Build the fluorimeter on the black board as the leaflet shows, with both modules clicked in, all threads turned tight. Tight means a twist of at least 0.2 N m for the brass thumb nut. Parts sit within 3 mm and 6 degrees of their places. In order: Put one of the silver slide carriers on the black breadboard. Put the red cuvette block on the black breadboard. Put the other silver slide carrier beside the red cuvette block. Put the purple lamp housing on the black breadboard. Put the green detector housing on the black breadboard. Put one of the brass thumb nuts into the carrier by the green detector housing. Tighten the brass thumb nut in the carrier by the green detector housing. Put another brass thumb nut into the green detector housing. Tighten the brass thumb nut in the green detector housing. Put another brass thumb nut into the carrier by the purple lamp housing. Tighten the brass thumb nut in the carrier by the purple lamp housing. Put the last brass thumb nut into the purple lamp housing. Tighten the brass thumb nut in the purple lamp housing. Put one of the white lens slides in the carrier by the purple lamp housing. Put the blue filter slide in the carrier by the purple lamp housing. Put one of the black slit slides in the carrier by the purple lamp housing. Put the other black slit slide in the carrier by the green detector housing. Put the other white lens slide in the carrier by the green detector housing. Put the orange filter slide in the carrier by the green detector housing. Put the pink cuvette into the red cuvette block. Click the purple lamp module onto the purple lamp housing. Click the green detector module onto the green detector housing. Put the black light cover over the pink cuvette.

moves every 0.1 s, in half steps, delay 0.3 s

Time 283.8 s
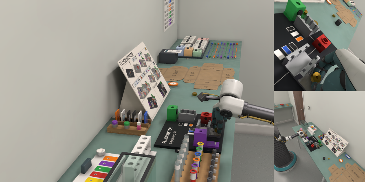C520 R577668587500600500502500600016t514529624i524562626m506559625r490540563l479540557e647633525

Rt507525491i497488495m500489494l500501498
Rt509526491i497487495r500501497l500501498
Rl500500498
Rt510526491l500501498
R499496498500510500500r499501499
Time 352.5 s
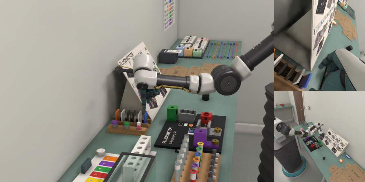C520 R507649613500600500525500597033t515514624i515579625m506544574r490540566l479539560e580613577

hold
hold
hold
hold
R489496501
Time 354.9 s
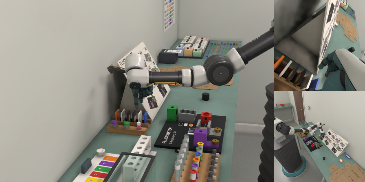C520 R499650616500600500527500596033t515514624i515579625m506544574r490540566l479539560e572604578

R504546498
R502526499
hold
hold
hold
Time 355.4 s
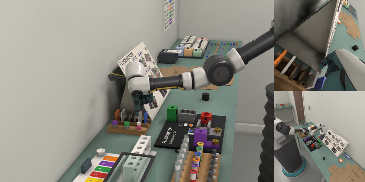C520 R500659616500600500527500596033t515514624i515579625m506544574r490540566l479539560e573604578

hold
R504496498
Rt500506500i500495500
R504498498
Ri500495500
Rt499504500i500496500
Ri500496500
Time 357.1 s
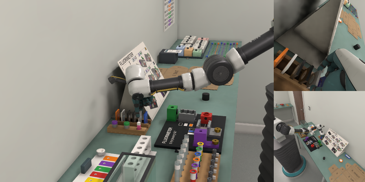C520 R500661616500600500527500596022t515521624i515571625m507544571r490540563l479540556e572604578

R508416493500496500500m500500497r500501497l500501498
R519416485500486500500
R532432475500472500500m500500497l500501498
R545458466500462500500r499501498
R549474464500458500500
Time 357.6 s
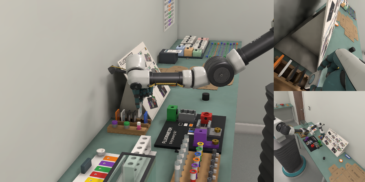C520 R500648616500600500525500597021t515521624i515571625m507544566r490540558l479540553e573605578

R549486464500458500500t500511498m500501499r500501499l500501499
R549492464500458500500
R543504467499464498500m500501499r500502499
R534520475500472500500
R523526483500482500500
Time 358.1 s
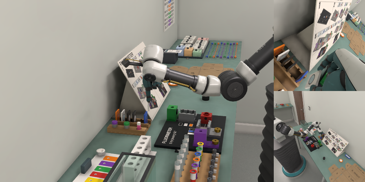C520 R510640608500600499495500600022t515521624i515571625m507544563r490542556l478542551e585619575

R511518492500490500500
hold
hold
hold
hold
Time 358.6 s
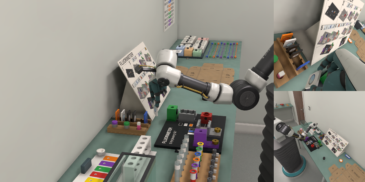C520 R516645604500600499477501597022t515521624i515571625m507545563r490543555l478542551e595627573

B498499502
B495497506
B491493511
B488490516
B484487521
B481485526
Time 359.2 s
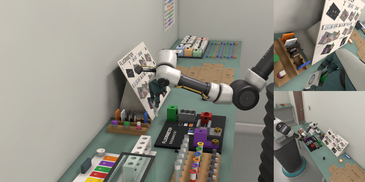C520 R515645604500600499477501597022t515521624i515571625m507545563r490543555l478542551e595627573

B477482530
B474479534
B471477538
B469475541
B467472544
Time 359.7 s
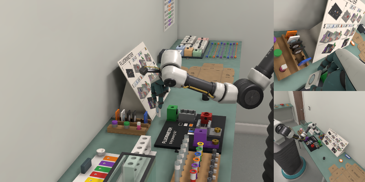C520 R518645601500600499469501595022t515521624i515571625m507545563r490543555l478542551e600627576

B464470548
B462469551
B460467553
B459465555
B458464557
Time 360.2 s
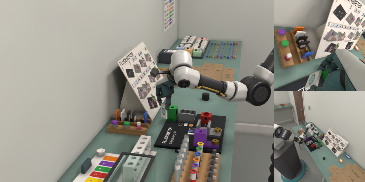C520 R524645596500600499455501590022t515521624i515571625m507545563r490543555l478542551e609627584

B457463558
B457463558
B456463559
B456463560
B456463559
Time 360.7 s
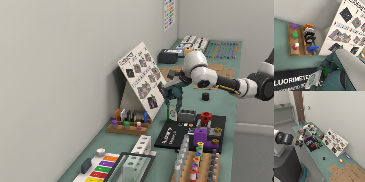C520 R533645590500600499439501579022t515521624i515571625m507545563r490543555l478542551e618627595

B457463558
B457463558
B458465557
B460467554
B461468552
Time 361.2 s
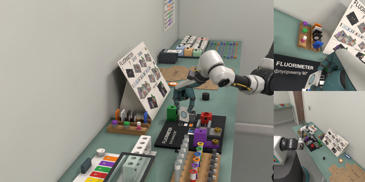C520 R544645586501600499424501564022t515521624i515571625m507545563r490543555l478542551e626627609

B463469549
B466471546
B468473544
B470475540
B472478536
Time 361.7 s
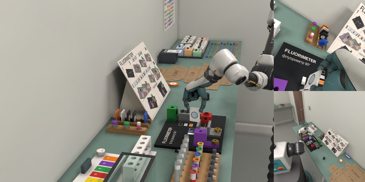C520 R554644585501600499413501549022t515521624i515571625m507545563r490543555l478542551e630627622

B476481532
B479483528
B482486523
B486489518
B490492514
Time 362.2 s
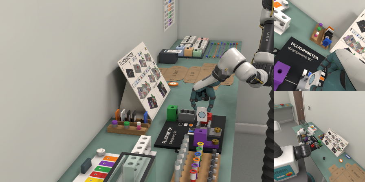C520 R561645585501600499407501536022t515521624i515571625m507545563r490543555l478542551e632627633

B493494509
Rt502511498 B496497505
hold
hold
hold
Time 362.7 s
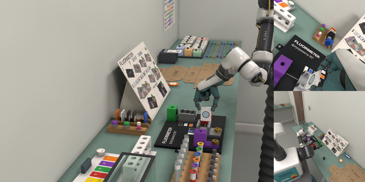C520 R564645586501600499405501530022t515521624i515571625m507545563r490543555l478542551e632627637

hold
hold
hold
hold
hold
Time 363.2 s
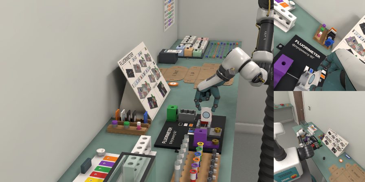C520 R564645585501600500405501530022t516521624i515571625m507545563r490543555l478542551e632627638

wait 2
R495504498501498502500
R487512498502496504500
hold
R496504500t500511498
hold
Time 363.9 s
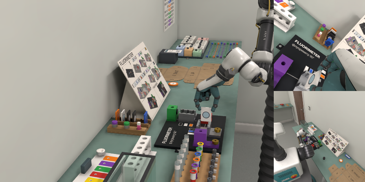C520 R564645585501600500405501530022t516521624i515571625m507545563r490543555l478542551e632627638

hold
hold
R503500501
R501506502
R501512502
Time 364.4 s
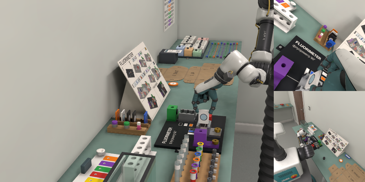C520 R562647585499600501404499528022t515521624i515571625m507545563r490543555l478542551e631627638

R501514502
R503516501
R503518501
R503524501
R503526501
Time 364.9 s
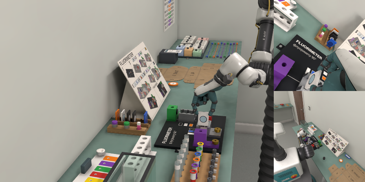C520 R561650585499600500404499528022t515521624i515571625m507545563r490543555l478542551e631627639

R503526501
R503522501500500500500
hold
hold
R503496501
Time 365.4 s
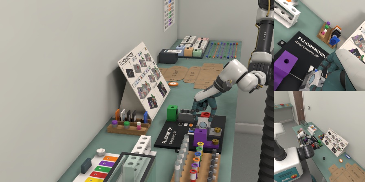C520 R561656585499600501404499528022t515521624i515571625m507545563r490543555l478542551e632628640

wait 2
Rt500505499i501495499
R504494500t501500500i500499500
Rt500498500i500502500
R503488501t500496500i500504500
R503470501t500494500i500506500m500499503r500499502l500499501
R499452503500496500500m500499507r500496503l501497503
R484448509500486500500t500497500m500498507r500499505l500498504
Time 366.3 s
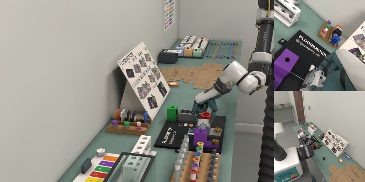C520 R562657585500600501404499528024t516520624i515573625m507545563r490543555l478542551e632629641

R468460517500472500500m500499507r500499504l500500505
R454476525500464500500i500501500m500500505r500500506l501499505
R452490529500460500500r500499505l501499504
R450496530500458500500r500500504
R451498527500458500500l500500501
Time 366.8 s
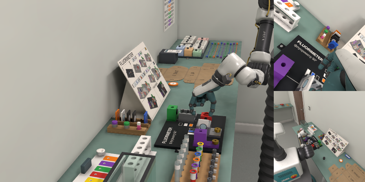C520 R559649586500600501402500521032t515514624i515579625m507543571r490541560l478540555e629628642

R451496527500458500500l500500501
R451498527498458501500
R452498529498458501500
R452498529500458500500
R451496527500458500500
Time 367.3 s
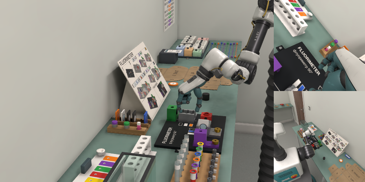C520 R547648592500600501401500487032t515514624i515579625m507544574r490540566l479539559e617630654

R451496527500458500500
R449498528498458501500
R449498528498458501500
R451498527500458500500
R451498527500458500500
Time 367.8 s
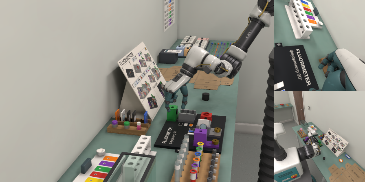C520 R535649599500600501411500455032t515514624i515579625m507544574r490540566l478539560e604626670

R451496527500458500500
R449496528497458499500
R451496527499458498500
R451498527500458500500
R451496527500458500500
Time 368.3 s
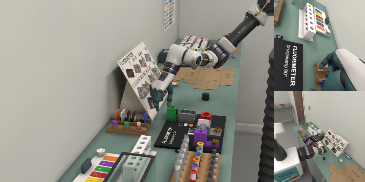C520 R522649605500600501431500427032t515514624i515579625m507544574r490540566l478539560e592617681

R451496527498458501500
R456496524498462501500
R465498519498468501500
R482496512501480502500
hold
